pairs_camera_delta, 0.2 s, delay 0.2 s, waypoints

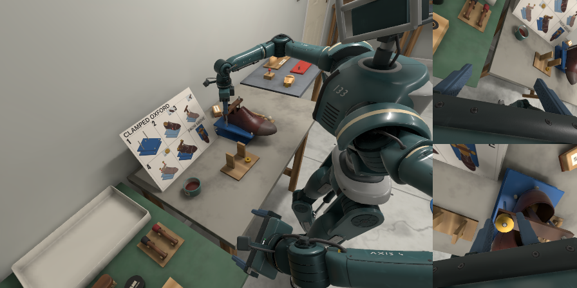R 47 -173 1121, 9 74 67, 4 -67 74, 40. L 77 229 572, -37 14 92, 45 -84 30, 110. Base. Camera 1634, -9 -74 -66

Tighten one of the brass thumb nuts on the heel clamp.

R: position x=+0 y=+0 z=+0 rotation rx=-5.0 ry=-40.5 rz=-36.3 | L: position x=+0 y=+0 z=+0 rotation rx=-0.3 ry=+0.5 rz=+0.6 | base forward=+0 left=+0 turn_left=+0.0
